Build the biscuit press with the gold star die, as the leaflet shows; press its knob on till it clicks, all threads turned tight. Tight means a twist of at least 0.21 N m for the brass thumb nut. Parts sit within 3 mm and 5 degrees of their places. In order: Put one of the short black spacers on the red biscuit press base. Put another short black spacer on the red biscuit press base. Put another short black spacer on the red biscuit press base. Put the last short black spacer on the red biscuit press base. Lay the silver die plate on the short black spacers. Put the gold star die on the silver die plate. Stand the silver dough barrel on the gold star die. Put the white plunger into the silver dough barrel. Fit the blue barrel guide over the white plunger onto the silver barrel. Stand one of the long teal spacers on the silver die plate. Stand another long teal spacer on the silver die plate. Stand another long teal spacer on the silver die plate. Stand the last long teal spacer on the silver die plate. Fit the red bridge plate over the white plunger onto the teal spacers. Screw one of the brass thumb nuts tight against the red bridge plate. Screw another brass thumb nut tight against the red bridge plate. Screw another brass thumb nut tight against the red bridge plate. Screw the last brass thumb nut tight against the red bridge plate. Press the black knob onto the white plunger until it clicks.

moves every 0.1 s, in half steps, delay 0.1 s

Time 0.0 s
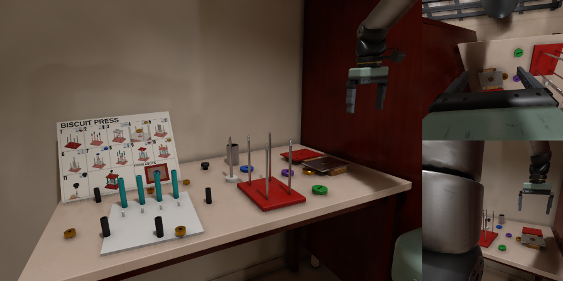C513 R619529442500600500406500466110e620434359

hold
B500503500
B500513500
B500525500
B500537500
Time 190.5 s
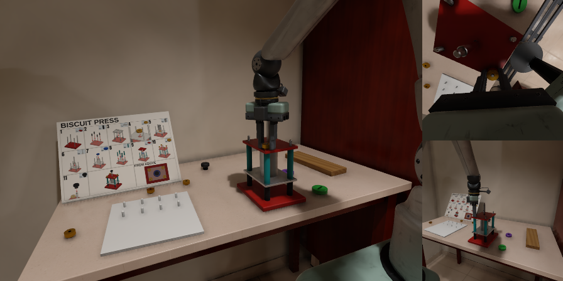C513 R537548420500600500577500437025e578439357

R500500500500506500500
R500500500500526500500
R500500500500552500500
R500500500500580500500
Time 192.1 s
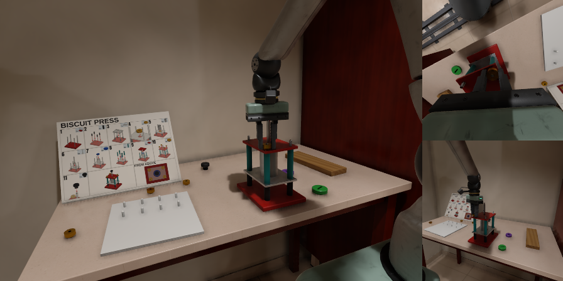C513 R538548420500600500401500511025e568438353

R500500500500610500500
R498500499500610500500
R498500499500608500500
R498500499500608500500
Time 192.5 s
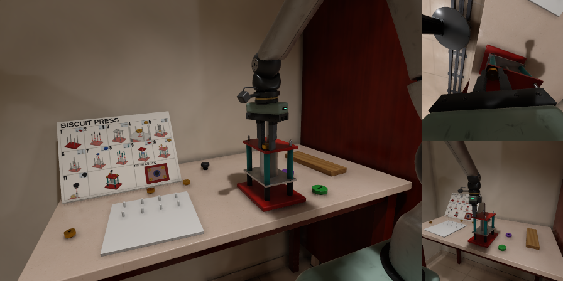C513 R538548420500600500441500581025e565438351

R500500500500610500500
R500500500500610500500e495500496
R498500499500610500500
R498498499500610500500
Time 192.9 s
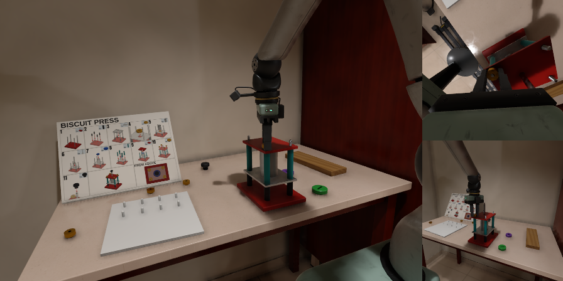C513 R538548420500600500521500598025e563438350

R498498499500606500500
R500498500500588500500
R500498500500566500500
R500498500500538500500
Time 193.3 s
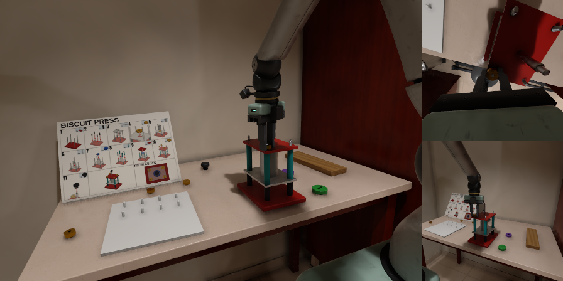C513 R538548420500600500583500555025e560438349

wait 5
R498496499
hold
hold
R500496500500500500511
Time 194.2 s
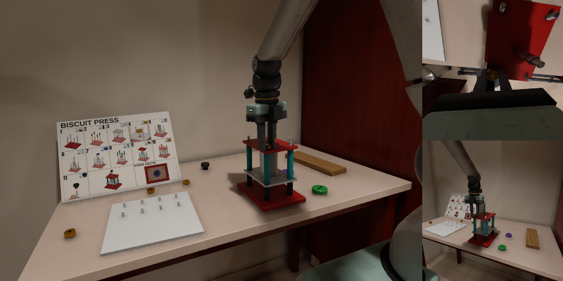C513 R538548420500600500586500551025e560438349

hold
R500498500
hold
R500502500500484500500
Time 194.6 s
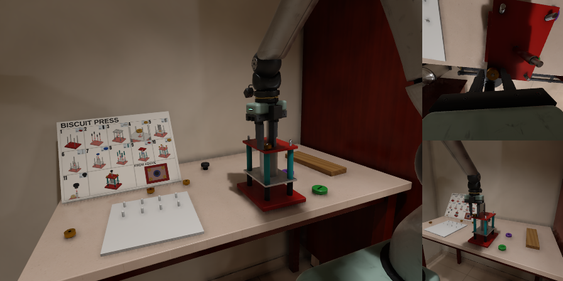C513 R537548420500600500586500551036e560438349

R500500500500456500500
R500500500500428500500
R500500500500406500500
R500500500500394500500
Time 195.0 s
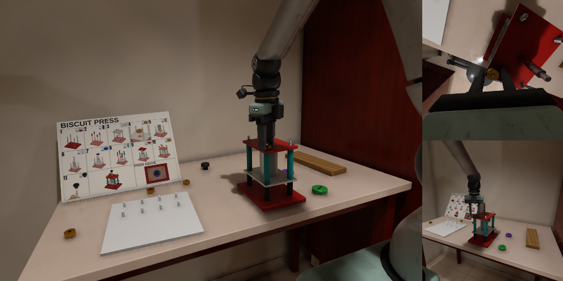C513 R537548420500600500559500581036e561438349

R500500500500390500500
R500500500500390500500
R500500500500392500500
R500500500500392500500
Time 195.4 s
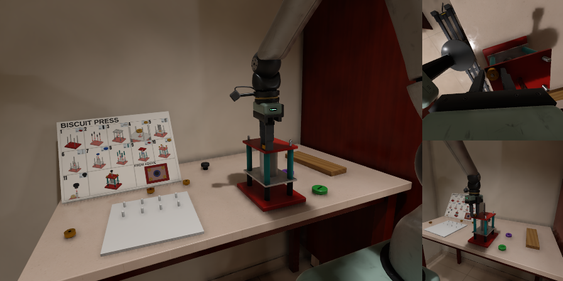C513 R537548420500600500470500595036e564438351

R501500498500390500500
R501500498500390500500
R500500500500392500500
R502500501500392500500
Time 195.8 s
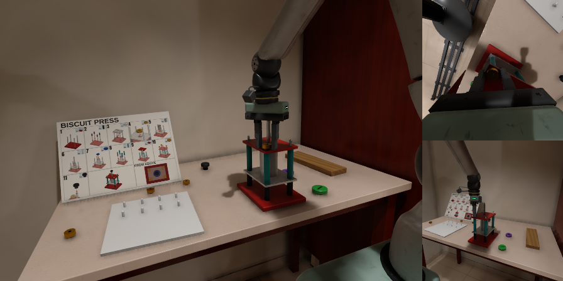C513 R537548420500600500409500542036e567438351

R502500501500390500500
R500500500500390500500
R500500500501392498500
R500500500501392498500e518500509
